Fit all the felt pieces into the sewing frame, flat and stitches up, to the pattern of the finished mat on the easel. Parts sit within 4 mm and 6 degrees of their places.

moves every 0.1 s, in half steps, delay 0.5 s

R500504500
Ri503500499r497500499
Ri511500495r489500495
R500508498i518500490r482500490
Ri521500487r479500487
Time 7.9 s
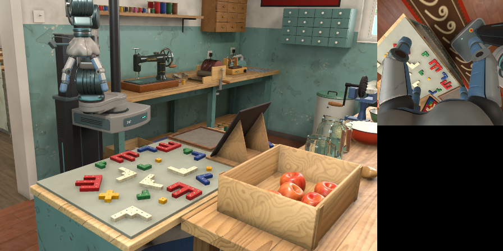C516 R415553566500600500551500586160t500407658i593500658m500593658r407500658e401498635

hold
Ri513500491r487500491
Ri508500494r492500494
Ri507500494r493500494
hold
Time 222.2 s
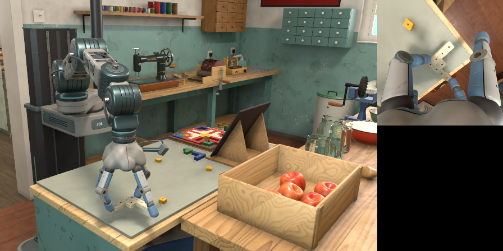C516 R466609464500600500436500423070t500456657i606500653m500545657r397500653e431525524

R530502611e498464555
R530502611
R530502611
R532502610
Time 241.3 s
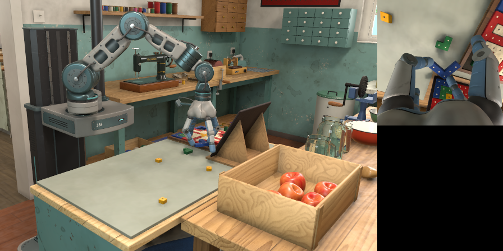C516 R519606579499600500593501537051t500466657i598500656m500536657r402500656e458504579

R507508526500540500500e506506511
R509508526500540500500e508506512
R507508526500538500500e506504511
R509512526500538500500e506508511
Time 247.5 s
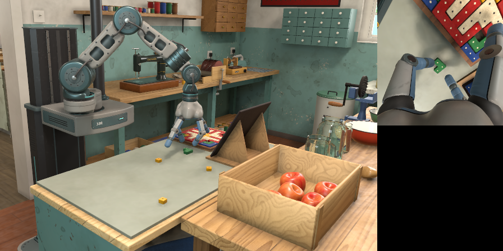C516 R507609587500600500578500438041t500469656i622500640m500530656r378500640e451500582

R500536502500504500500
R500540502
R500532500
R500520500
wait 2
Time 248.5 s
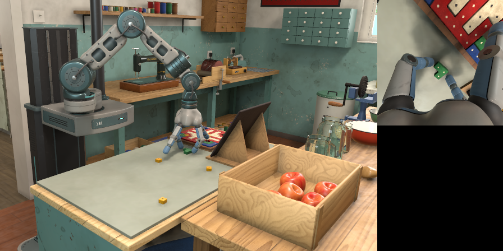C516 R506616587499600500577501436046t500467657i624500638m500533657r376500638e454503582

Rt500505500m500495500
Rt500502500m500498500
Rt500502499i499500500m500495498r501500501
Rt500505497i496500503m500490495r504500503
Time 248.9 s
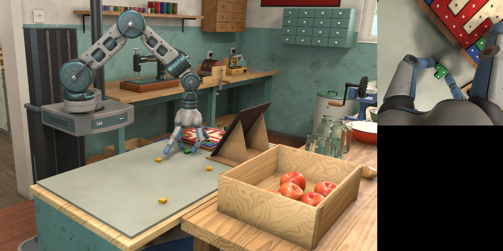C516 R506616587499600500577500436038t500472657i624500638m500529657r376500638e454503582

Ri493500506r507500506
R500498500t500507497i493500505m500490496r507500506
R500486500i493500505r507500505
R500472500i493500505m500491497r507500505
R498466500i493500505r507500505e476486498
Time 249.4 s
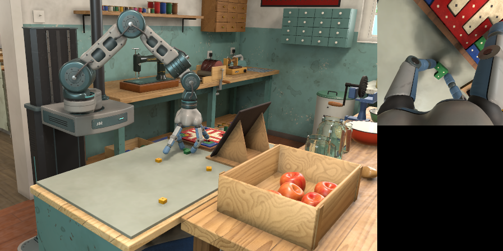C516 R506616587499600500577500436034t500474658i624500638m500527658r376500638e454503582

R500476500i493500505r507500505
Rt500506498i493500505r507500505
Ri493500504m500490496r507500504
Ri493500504r506500504
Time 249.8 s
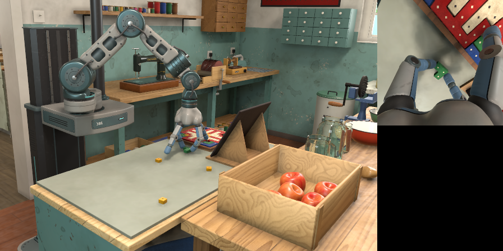C516 R507614587500600500577500436032t500474657i616500644m500526657r383500644e453502582

Ri492500504
R501502506500496500500r504500502
R505496519500486500500i495500503r501500500
R508490536500476500500
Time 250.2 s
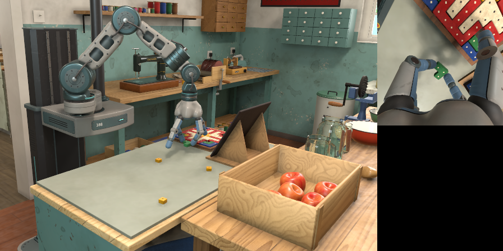C516 R506609587500600500577500436032t500475657i608500650m500526657r392500650e450500582

R510488547500468500500r501500500
R511490553500464500500r503500501
R512494555500464500500
R514498556502464500500r503500502
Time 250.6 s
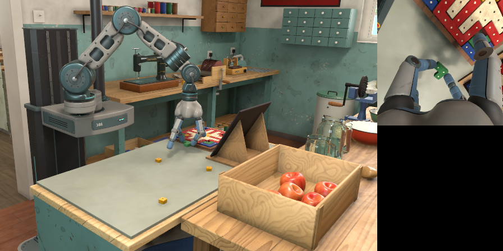C516 R506609588499600500578500437032t500475657i600500654m500526657r397500654e450500582

R514502556502462500500
R512504555500462500500
R512504557500464500500
R512506555500464500500
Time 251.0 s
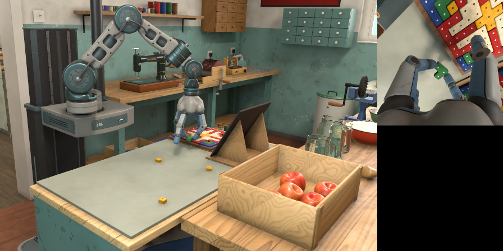C516 R508605596500600500589500455032t500475657i597500656m500526657r399500654e451499586

R511506553500464500500r499500499
R512506555500464500500
R512506555500462500500
R512508555500462500500r501500500
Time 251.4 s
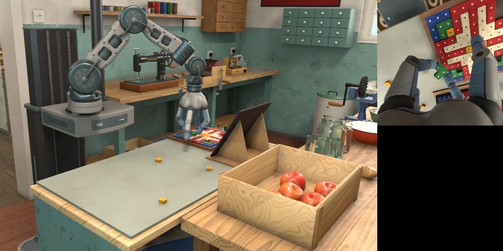C516 R511604608499600500598501480032t500475657i597500656m500526657r402500656e454499591

R512508555500464498500
R512508555500464498500e515516527
R512510555500464500500
R510512555500462500500
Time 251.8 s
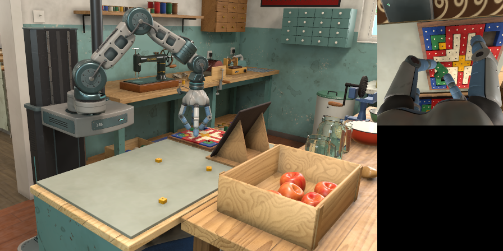C516 R514604620499600500600501507032t500475657i597500656m500526657r402500656e458500597

R512514555502462500500
R512514555502464500500
R512516553500464498500
R511522551500466498500
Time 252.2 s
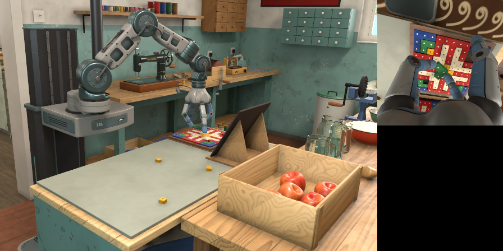C516 R517604631500600500594500533032t500475657i597500656m500526657r403500656e461503604

R510524547500470500500
R507522538500476500500
R505518527500482500500
R503514515500490498500
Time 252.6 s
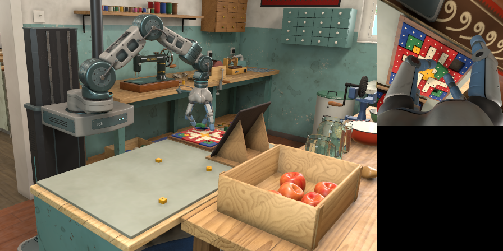C516 R519606643499600500582501557032t500475657i597500656m500526657r403500656e466506610

hold
hold
R498506498500500500500
hold
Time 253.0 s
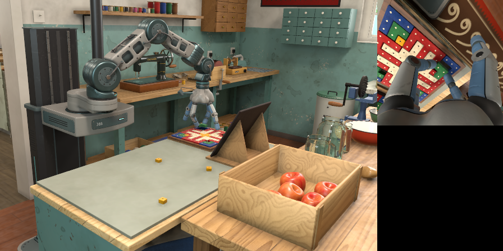C516 R521609652499600500567501574032t500475657i597500656m500526657r403500656e470510617

R500506500
hold
hold
hold
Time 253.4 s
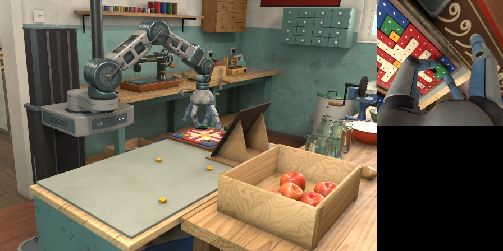C516 R522610654500600500564500577032t500475657i597500656m500526657r403500656e470510618

hold
R500508500
R500510498
R500514498
R500516498
R500516500
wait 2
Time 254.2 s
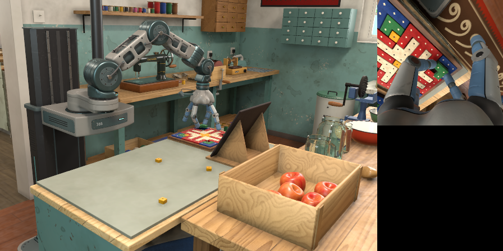C516 R522611654500600500564500577032t500475657i597500656m500526657r403500656e470510618

hold
hold
hold
hold
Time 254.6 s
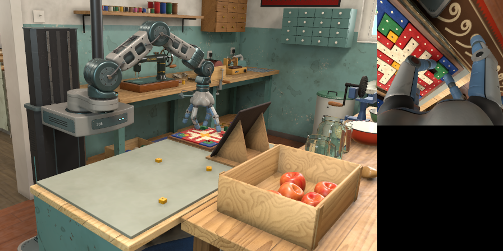C516 R522612654500600500564500577032t500475657i597500656m500526657r403500656e471511619

R500508500t500503499m500495498
Rt500499500m500499500
Rt500498500m500502500
Rt500496500m500505500
hold
Rt500497500
Rt500497500
Rm500503500
Rm500503501
hold
